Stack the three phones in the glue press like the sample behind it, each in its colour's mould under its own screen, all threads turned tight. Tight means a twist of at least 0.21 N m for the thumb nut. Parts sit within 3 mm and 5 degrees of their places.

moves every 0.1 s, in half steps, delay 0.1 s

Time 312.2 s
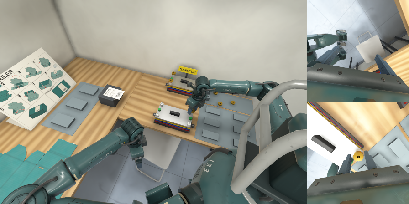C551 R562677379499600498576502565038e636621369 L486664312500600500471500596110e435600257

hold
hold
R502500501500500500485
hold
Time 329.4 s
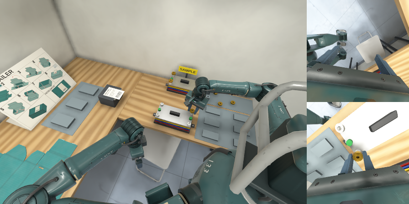C551 R563678379499600498428501570029e636624369 L486664312500600500471500596110e435601256

R499500497500612500500
R499500497500578500500
R499500497499534502500
hold
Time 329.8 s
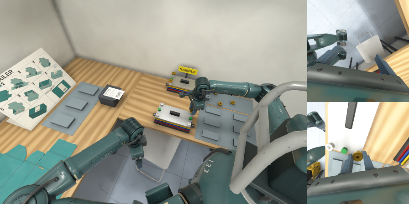C551 R563678379500600498483501599029e636625369 L486664312500600500471500596110e435601256

hold
R499500497500500500510
R499500497500500500509
hold
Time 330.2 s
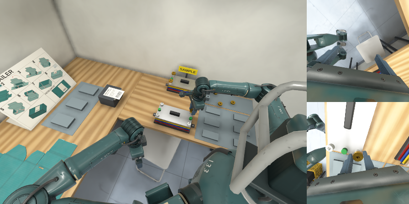C551 R563678379499600498487502599035e636625369 L486664312500600500471500596110e435601256

hold
R499500502500482500500e497492501
R500500500500444500500
R500500500500412500500
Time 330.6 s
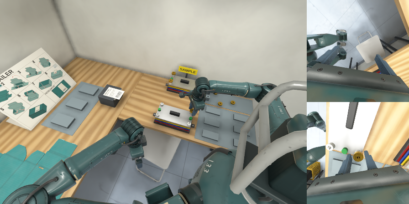C551 R562678379499600498478501597038e636625369 L486664312500600500471500596110e435601256

R500502500500398500500
R500500500500396500500
R500500500500394500500
R500500500500394500500
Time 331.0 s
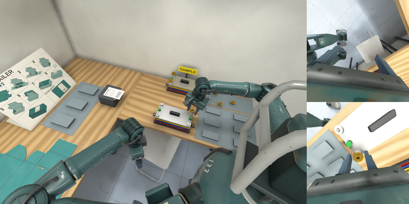C551 R562678379499600498418500558038e636624369 L486664312500600500471500596110e435600257

R500500500500396500500
R500500500500410500500
R500500500502450501500
R499500502502484501500
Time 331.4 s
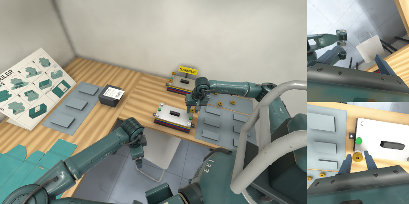C551 R562678379499600498400499499038e636624369 L486664312500600500471500596110e435600257

R502500501500498500500
R500500500
hold
R500500500500500500485
hold
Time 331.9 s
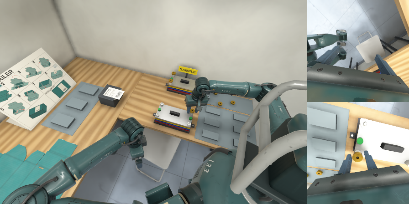C551 R563678379499600498400499491038e636624369 L486664312500600500471500596110e435600257

hold
hold
hold
hold
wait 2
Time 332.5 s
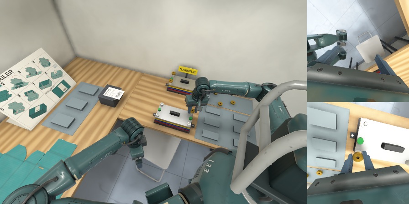C551 R563678379499600498400499491029e636624369 L487664312500600500471500596110e435600257

R497498501500518500500
R497500501500560500493
R498500499500598500504e497496501
R500500500500614500500
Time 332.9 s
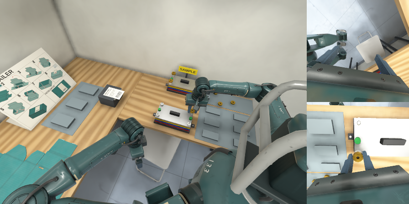C551 R563678379499600498402500519029e636624369 L487664312500600500471500596110e435600257

R500500500500616500500
R500500500500616500500
R500500500500598500500
R500500500500556500500
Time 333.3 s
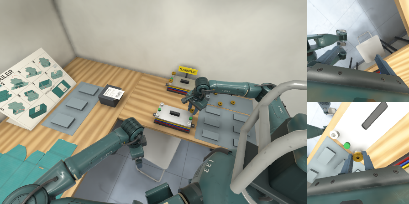C551 R562678379499600498447501585029e636624369 L486664312500600500471500596110e435600257

R500500500500520500500
hold
hold
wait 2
R501500498500500500510
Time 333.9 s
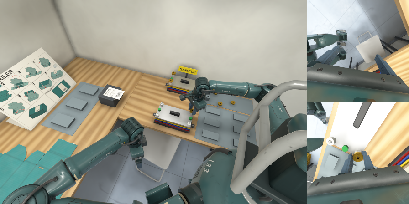C551 R562678379499600498461502592029e636625369 L486664312500600500471500596110e435600257

R501500498500500500509
hold
hold
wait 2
R502476501500454500500
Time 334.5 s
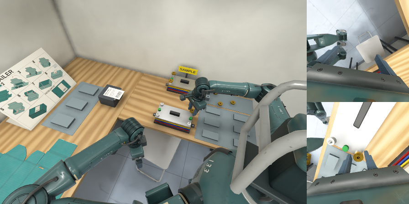C551 R563678379499600498461502592038e636625369 L486664312500600500471500596110e435600257

R505452503500410500500
R518442509500392500500
R537450515500392500500
R565476527500390500500
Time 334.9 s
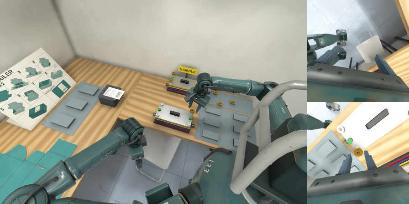C551 R564671380499600498422501562038e637621368 L486664312500600500471500596110e435600257

R586502538500388500500
R600520543500390500500
R601524544500390500500e573500464
R598526542500390500500e564498463
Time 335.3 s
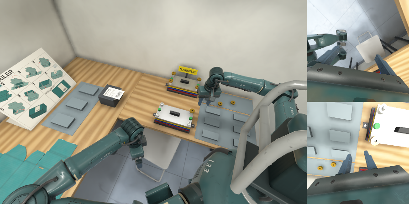C551 R580669387499600498401499487038e651621363 L486664312500600500471500596110e435600257

R595526543500392500500
R595526543500394500500
R594526540500394500500
R594526540500394500500
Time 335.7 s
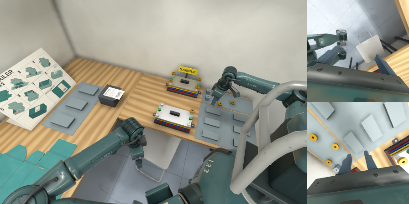C551 R601674395499600498438497422038e663621356 L486664312500600500471500596110e435601256

R594526540500394500500
R594526540500394500500
R594526540500394500500
R591530538500394500500
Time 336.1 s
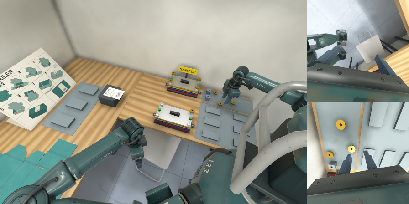C551 R621680404499600498509498400038e670622349 L486664312500600500471500596110e435601256

R586534538500394500500
R569538531500392500500
R542542519502390501500
R519534507502412501500
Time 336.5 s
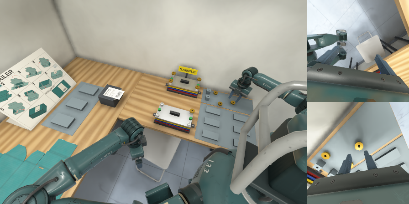C551 R639687411499600498575500434038e673623347 L487664312500600500471500596110e435601256

R505518503502454501500
Re499494502
hold
hold
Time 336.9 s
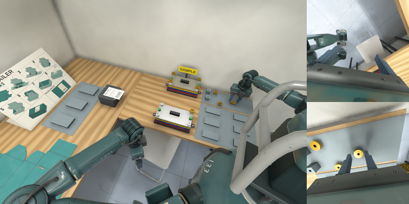C551 R641691412498600499595501469038e673624347 L486664312500600500471500596110e435600257

hold
hold
hold
R502508496
R503518495
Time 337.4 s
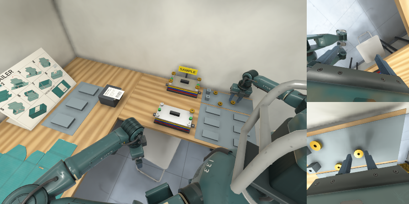C551 R641691412498600499595501468038e673624347 L486664312500600500471500596110e435600257

R502524496
R500520500
R500512500
hold
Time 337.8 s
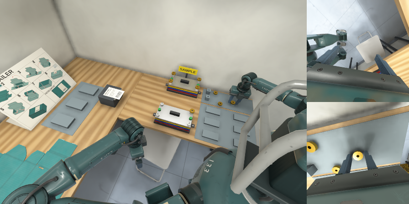C551 R641696412498600499595501468038e673625347 L486664312500600500471500596110e435600257

hold
hold
R500500500500500500486
hold
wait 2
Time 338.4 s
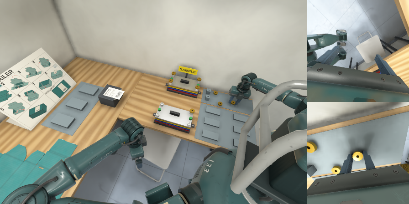C551 R641696412498600499595501468028e673625347 L486664312500600500471500596110e435600257

hold
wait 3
R494476499
R484452496
R456440489
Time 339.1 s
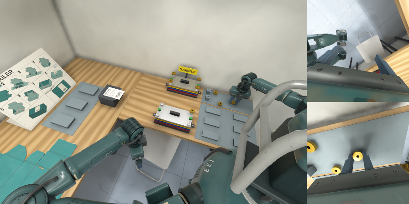C551 R641694412498600499595501468027e673624346 L487664312500600500471500596110e435600257

R427446480500502500500
R406456473
R400466471
R396472471500500500500
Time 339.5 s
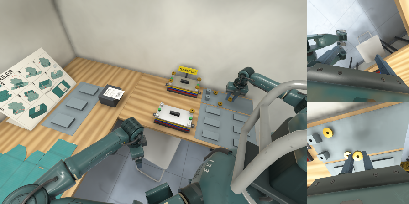C551 R627683408498600499595501468027e671623348 L486664312500600500471500596110e435600257

R396472471e461490536
R396472471e457492536
R396470471e451492538
R396472471e444494538
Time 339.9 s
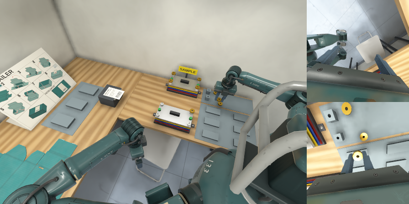C551 R608678403499600499595501468027e663622355 L486664312500600500471500596110e435601257

R396472471
R397470469
R397472469
R396472471
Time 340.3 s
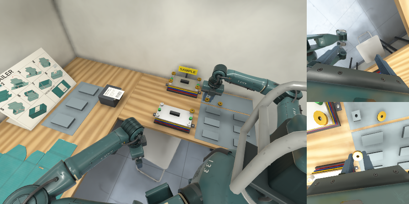C551 R584672396499600499595500468027e650620364 L486664312500600500471500596110e435601256

R396472471
R397478469
R395486468
R392494469
